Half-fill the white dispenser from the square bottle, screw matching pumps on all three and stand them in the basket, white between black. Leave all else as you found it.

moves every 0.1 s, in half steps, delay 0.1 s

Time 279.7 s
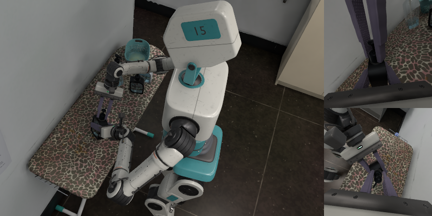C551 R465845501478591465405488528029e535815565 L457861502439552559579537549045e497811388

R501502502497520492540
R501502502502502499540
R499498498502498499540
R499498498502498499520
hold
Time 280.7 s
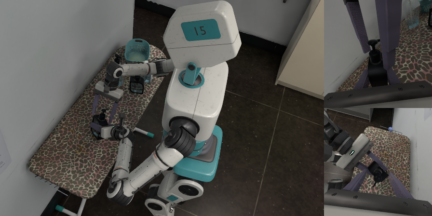C551 R465845501478592466404486524083e534814565 L457861501438552559579537549045e497811388

R501498502522406535500
R500498500522406535500
R500500500522406535500e489468529
R500500500522404535500
R500500500522404535500
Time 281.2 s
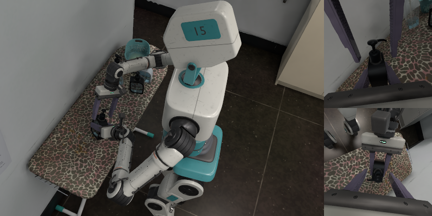C551 R464845501478592467434461436083e531806573 L457861501438552559579537549045e497811388

R500500500522406535500
R500500500524406534500
R501500502524404534500
R500498500522404535500
R500500500522406535500
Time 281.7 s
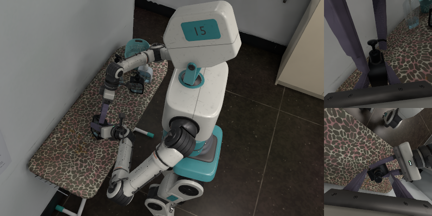C551 R464845501478592467515470406083e530801577 L457861501438552559579537549045e497811388

R500500500522406535500
R500498500522404535500
R500500500524404534500
R500500500524406534500
R500500500522406535500e494474513
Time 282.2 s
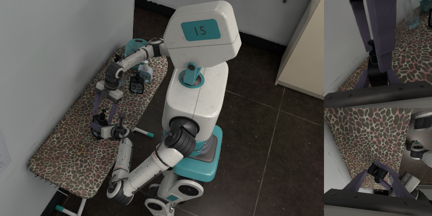C551 R464845501478592467593509463083e528793580 L457861501438552559579537549045e497811388

R500500500522404535500
R500500500522404535500
R500500500522406535500
R500498500522406535500
R501500502522404535500
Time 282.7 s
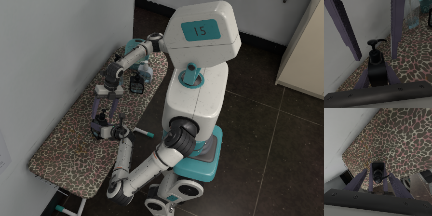C551 R465845501478591466576538553083e526787583 L457861501438552559579537549045e497811388

R500500500522404535500
R502500499522406535500
R500498500523406536500
R500500500523404536500e493474504
R500500500522404535500
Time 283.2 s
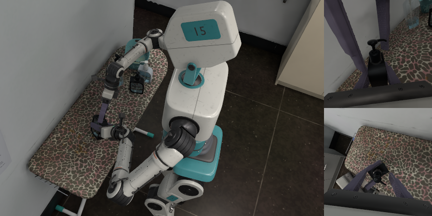C551 R465845501477591466499534594083e525784584 L457861501438552559579537549045e497811388

R500500500521412531500
R500500500513446519500
R500498500504482507500
hold
R500500500500500500460
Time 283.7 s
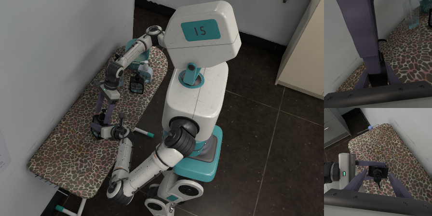C551 R464845501478591466446518583083e524779584 L457861501438552559579537549045e497811388

R500500500500500500460
R502500499500500500460
R502500499500500500460
R500502500500502500460
R500500500500502500460
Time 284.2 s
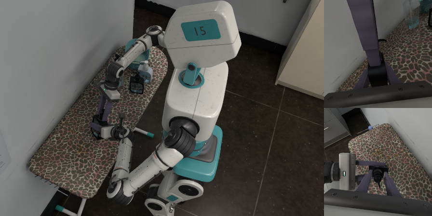C551 R465845501477591466447518583043e524780584 L457861501438552559579537549045e497811388

R500500500500500500460
R500500500500500500460
R499500503500500500471
hold
R499500503499506496500
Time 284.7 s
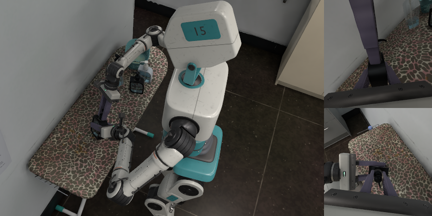C551 R465845501478591466447518583029e524780584 L457861502438552559579537549045e497811388

R500500500490542484500
R500500500482578472500
R500500500478594467500
R498500501478596465500
R498502501478596465500
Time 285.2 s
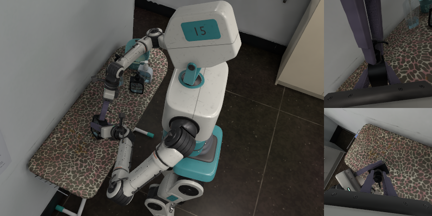C551 R465845501478591466516538591029e525784584 L457861502438552559579538549045e497811388

R498502501478598465500
R499500503478598465500
R499500503478596465500
R499500503478596465500e506514498
R498502501478598465500
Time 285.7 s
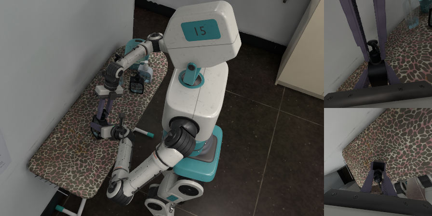C551 R465845501478591466586535538029e526788582 L457861502438552559579538549045e497811388

R498502501479598465500
R499500503479598465500
R499500503479598465500 L499498498500500500500
R499502503480596467500
R501502502479596465500
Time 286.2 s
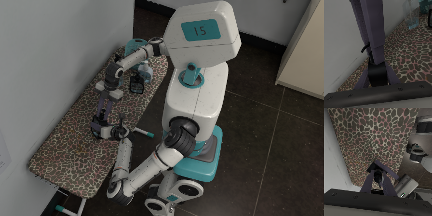C551 R464845501478591466580497440029e528795580 L457861502439552560579537549045e497811388

R501502502479598465500
R501502502479598465500
R501502502479596465500e504518488
R501502502479596465500
R501502502479596463500
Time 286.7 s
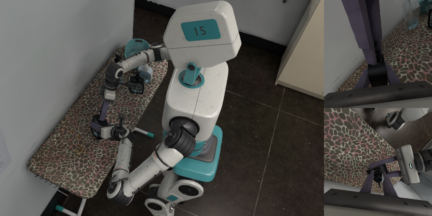C551 R464845501478591466504466406029e530800577 L457861502439552560579537549045e497811388

R501502502479598463500
R501502502479598463500
R500502500479596463500
R500502500479596465500
R500500500479596465500e505522479
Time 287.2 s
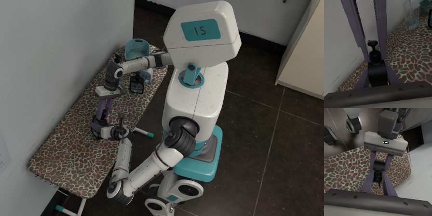C551 R464846501478591466414465462029e533809570 L457861502439552560579537549045e497811388

R501500502479590465500
R501500502486556477500
R499500498495522491500
hold
L500498500501492504500
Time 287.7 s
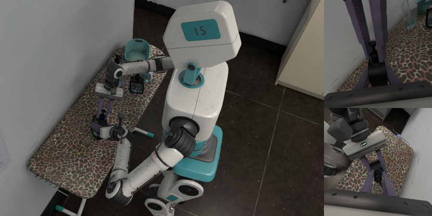C551 R464846501478591466403478502029e533812567 L457861501441553561581537547045e496810387

L500498500501490504500
L500498500501492504500
R500500500
hold
hold
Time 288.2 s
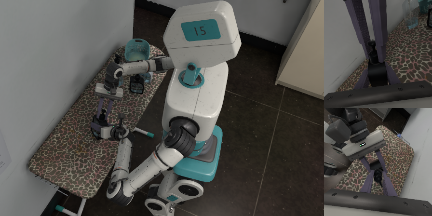C551 R464846501478592466403478502029e533812568 L457861501439552560579537548045e497811387

hold
hold
hold
hold
hold
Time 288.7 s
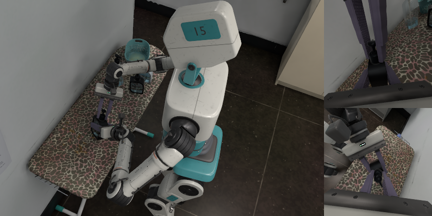C551 R465846501478592466403478503029e533812568 L457861501439552560579537548045e497811388

hold
hold
hold
hold
hold
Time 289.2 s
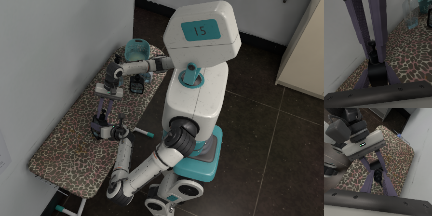C551 R465846501478592466403478503029e533812568 L457861501439552560579537548045e497811388

hold
hold
hold
hold
hold
